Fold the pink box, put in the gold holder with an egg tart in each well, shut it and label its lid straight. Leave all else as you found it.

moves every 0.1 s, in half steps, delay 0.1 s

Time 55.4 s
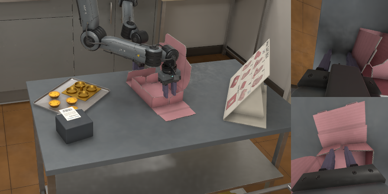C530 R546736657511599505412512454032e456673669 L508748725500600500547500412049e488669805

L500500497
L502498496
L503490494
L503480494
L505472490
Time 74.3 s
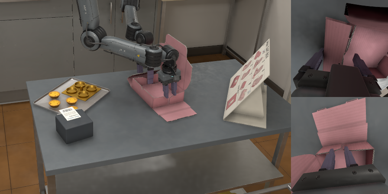C530 R547736657512599506413513453032e456673669 L518741703509598484547482414094e491672795

L511464482472500485500
L509466481474500486500
L506480489483500491500
hold
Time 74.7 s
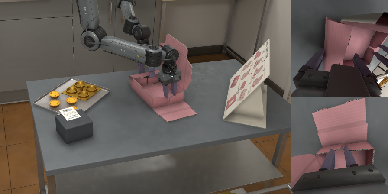C530 R547736657512599505413513453032e456673669 L520733699519591465544460420094e485669802

L500500500
L500500500500500500460
L500502500500500500460
L499502501500500500460
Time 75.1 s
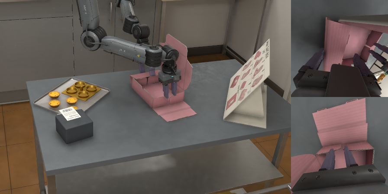C530 R547736657512599506413513453032e456673669 L520732698521590462543457421094e484669803

L499502501
hold
L500502500500500500471
hold
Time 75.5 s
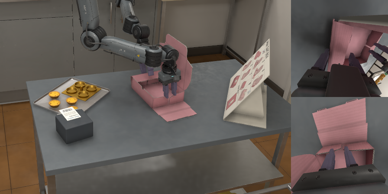C530 R547736657512599505413513453032e456673669 L520732699521590462543457421058e484669803

hold
hold
L499504501
L499506501
hold
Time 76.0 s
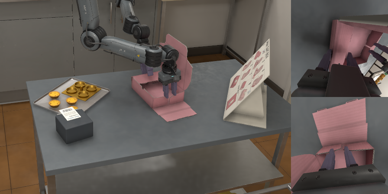C530 R547736657512599505413513453032e456673669 L520733698521590462543457421051e484669803

hold
hold
L500510503
L503518503506500503500
L501524501515500508500
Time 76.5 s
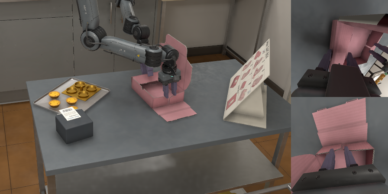C530 R547736657512599505413513453032e456673669 L521733698521590462543457421051e484669803

L501524499525500512500
L499528499529500517500
L499532499530500518500
L497536500533500518500
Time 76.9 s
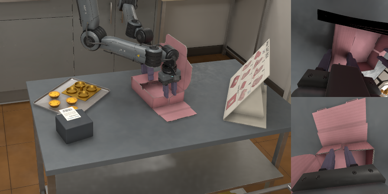C530 R547736657512599506413513453032e456673669 L521738698512596477546474415050e489672794

L496536504533500518460
L491526514528500515460
L488516519522500512460
L486510521517500509500
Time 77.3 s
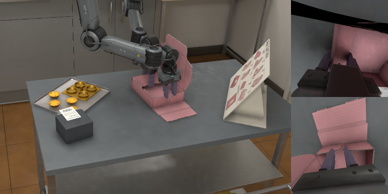C530 R547736657512599506413513453032e456673669 L521744698501600499548499412051e497674782

L488504519512498508460
R490526509 L489502515508500503490
L497500503503500500490
L499502501501500501492
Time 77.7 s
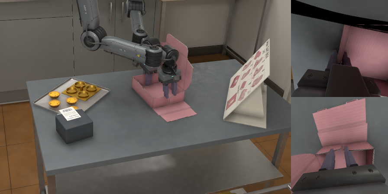C530 R547735657512599505413513453032e456673669 L519745702496600507548508412016e499674780

L499500501501500501492
L499500501499500499492
L499500501494500497481
L499500501492500497500
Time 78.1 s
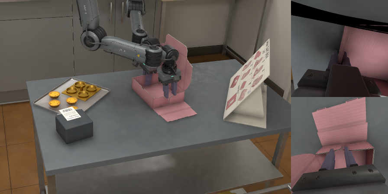C530 R547735657512599505413513453032e456673669 L519745701497600506548507412015e499674781

L497500503493500495500
L496502504497500497500
hold
hold
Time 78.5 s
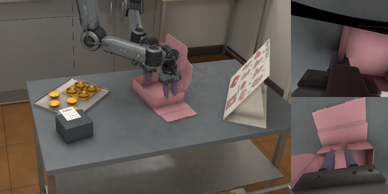C530 R547736657512599505413513453032e456673669 L520745701500600500548500412013e496674783

R491510502 L497506506
R496494498501502504500 L494510505500500500500
R500474492500506503500 L497510506
R506458486500514500516
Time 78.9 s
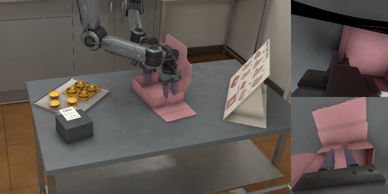C530 R546735657511599506412512454034e457673670 L519746701500600500547500412013e496674783

R509466481501524501500
R514478474501532504500
R516488467501536504500
R516498467501536504500
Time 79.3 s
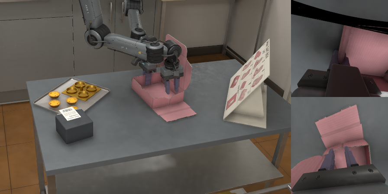C530 R548728652510599505406511469034e460672674 L519746701500600500548500412013e496674783

R517500465500534503500
R518500464500534503500
R517502465500536503500
R517502465500536503500
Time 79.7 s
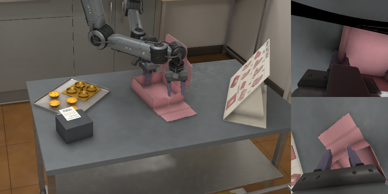C530 R552727644508600503400509496050e465671670 L519746701500600500548500412013e496674783

R517500465500536503500
R517500465500534503500
R516500464500534503500
R516500464501536501500
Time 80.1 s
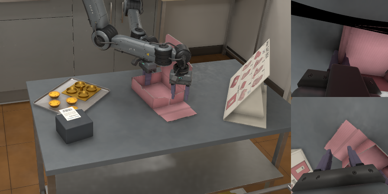C530 R556727637507600501403506523050e469670665 L519746701500600500548500412013e496674783

R517502465501536501500
R517502465500534503500
R517500465501534504500
R517502465501536504500
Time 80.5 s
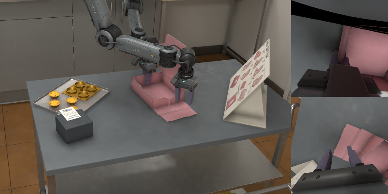C530 R560727629505600500413504548050e474668661 L519746701500600500548500412013e496674783

R516510467500536503500
R514518471500534503500
R509526478500534503500
R506534486500536503500
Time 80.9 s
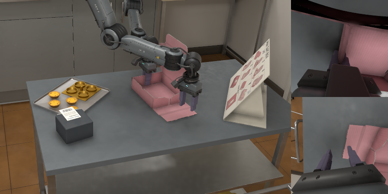C530 R564729621502600500429501570050e480664656 L519746701500600500548500412013e496674783

R502538493500536503500
R501536499500532503500
R500522500501518501500
R499508501500506500500
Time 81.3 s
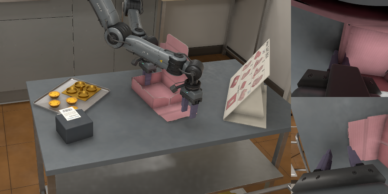C530 R565737619500600500450500587050e484662654 L519746701500600500548500412013e496674783

hold
hold
R500520500
R501538501
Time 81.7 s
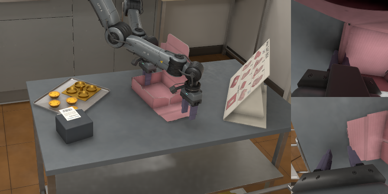C530 R565738619500600500452500588050e484662654 L519746701500600500548500412013e496674783

R501540501
R501532501
R500524503
R500516503
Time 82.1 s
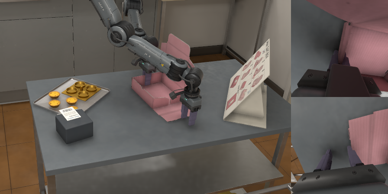C530 R565746620500600500452500588050e487659653 L519746701500600500548500412013e496674783

R495510507
R492504512
R489504515
R491504514
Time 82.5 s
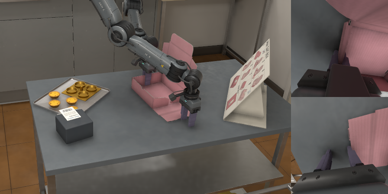C530 R565748621500600500452500588049e487660653 L519746701500600500548500412013e496674783

R491504514
R492502512
R492494512
R492484512
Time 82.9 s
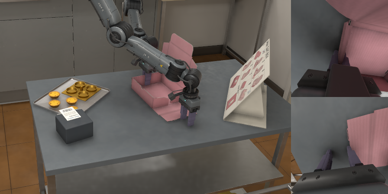C530 R565747621501600499452501588048e485661654 L519746701500600500548500412013e496674784

R491476517
R489468518
R486466523
R483470526
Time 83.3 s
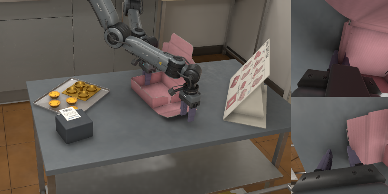C530 R564741622501600499452501588048e482663656 L519746701500600500548500412013e496674783

R485480525
R488490519
R502506496
R515522472
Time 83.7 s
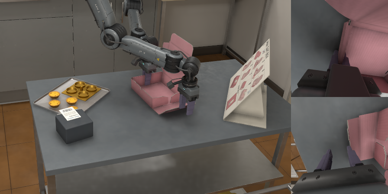C530 R562736625501600499452501588049e478665658 L519746701500600500548500412013e496674783

R515542470
R509552481
R502542493
R499524501
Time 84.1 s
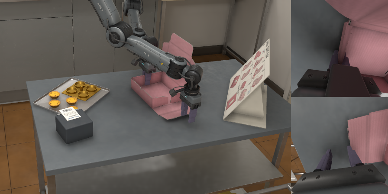C530 R565744621500600500452499588050e486660653 L519746701500600500548500412013e496674783

R495510510
R492500515
R492484512
R491472517
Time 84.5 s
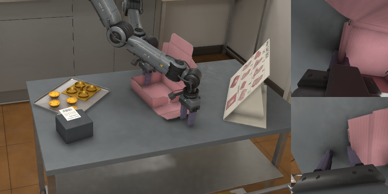C530 R564747621500600500452500588049e485661654 L519746701500600500548500412013e496674783

R489466521
R485466525
R482472530
R479480536
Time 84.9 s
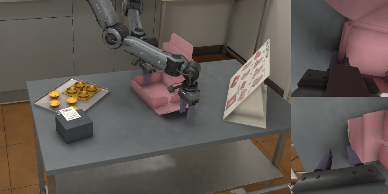C530 R563739624500600500452501588049e480664657 L519746701500600500548501412013e496674783

R477492540
R475506544
R477514543
R479518539
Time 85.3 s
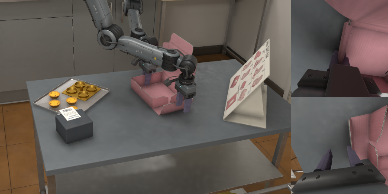C530 R559736632500600500452500588049e474668662 L519746701500600500548500412013e496674783

R488526519
R497538503
R505540487
R508538485
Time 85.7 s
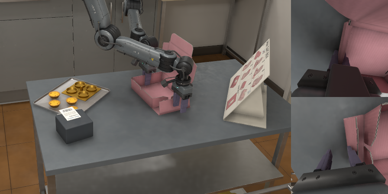C530 R557741635500600500452500588049e472669663 L519746701500600500548500412013e496674783

R502532493
R499522501
R494512511
R492504515
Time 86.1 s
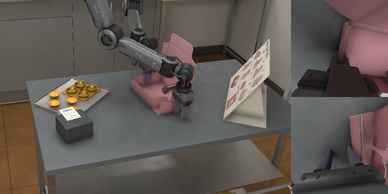C530 R558748633500600500452500588049e475667661 L519746701500600500548500412013e496674783

R491504514
hold
R495504507
hold
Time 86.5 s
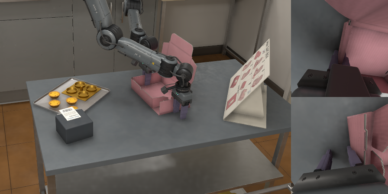C530 R557748634500600500452500588049e474668662 L519746701500600500548500412013e496674783

R495502507
R495492510
R494480511
R491474514
R491472517503498503500
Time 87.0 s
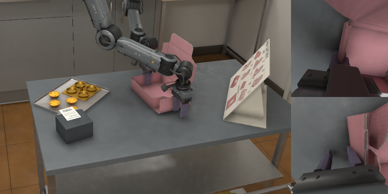C530 R557744635500600500452501588048e473668662 L519746701500600500548501412013e496674783

R489476521515498508500
R486480523526500514500
R489490518519500512500
hold
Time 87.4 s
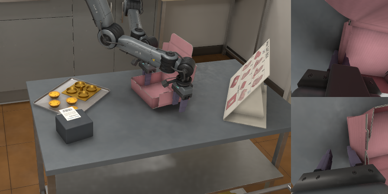C530 R555739638494599511452488587049e475668665 L519746702500600500548501412013e496674783

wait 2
R497502506
hold
Re502500514
hold
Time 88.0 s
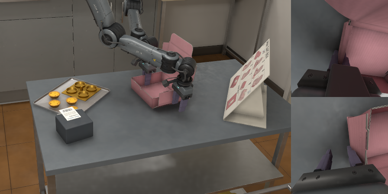C530 R555739638493599512452487587049e476667665 L519746702500600500548501412013e496674783

Re507498513
hold
Re511496509
Re517492509
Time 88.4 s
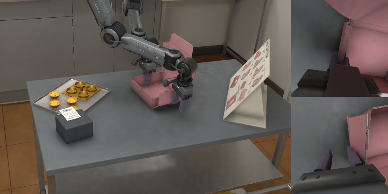C530 R555739638493599512452487587049e478667668 L519746702500600500548501412013e496674783

Re519492509
Re521492508
R503500494507500505500
R512496478517500509500
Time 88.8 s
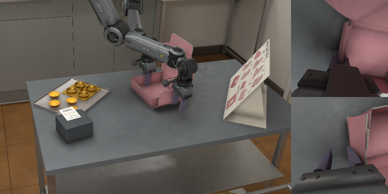C530 R555739638493599512452487587049e482665669 L519746702500600500548501412013e496674783

R512482478524500511500
R504468496525500512500
R488468522525500515500
R476474541523500514500
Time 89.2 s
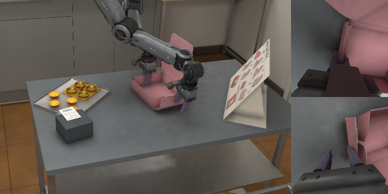C530 R557736635486595527454470583050e491659663 L519746701500600500548500412013e496674783

R469482553518500511500
R465490559
R466500561
R468512560
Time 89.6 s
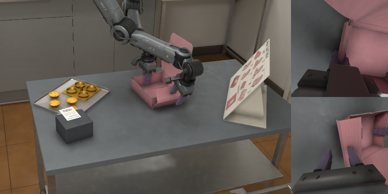C530 R552732644479590538457456579050e487662666 L519746701500600500548500412013e496674783

R471518551
R475520544
R483522529493500495500
R491524514478500488500e464514520
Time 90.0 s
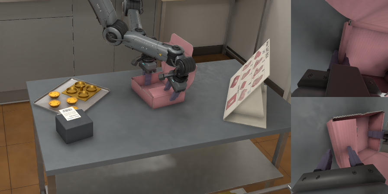C530 R545734657479590538457456579050e479667673 L519746701500600500548500412013e496674783

R494526505470500485500
R496530501468500483500
R497532500467500482500
R499532499467500482460
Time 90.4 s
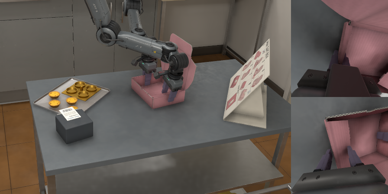C530 R544739659489597521453477585050e470670677 L519746701500600500548500412013e496674783

R502528493471500483460
R508520485475500488460
R509512481481500491500
R511504479486500491460
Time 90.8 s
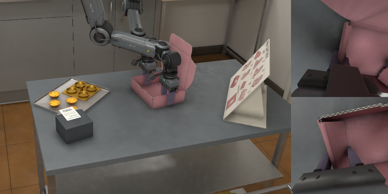C530 R544745659500600500452500588043e463671681 L519746701500600500548500412013e496674783

R505502490492500494490
R505502490490500495490
R503504494490500495490
R502506496492500494490
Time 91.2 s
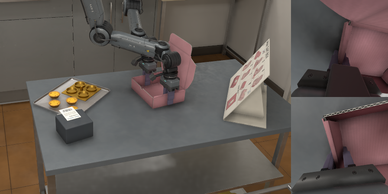C530 R545745656502600496452504588023e463671680 L519746701500600500548500412013e495673783

R499508501494500497491
R497504500500500500490
R497504503506500503493 L500506500
R497504503507500505493
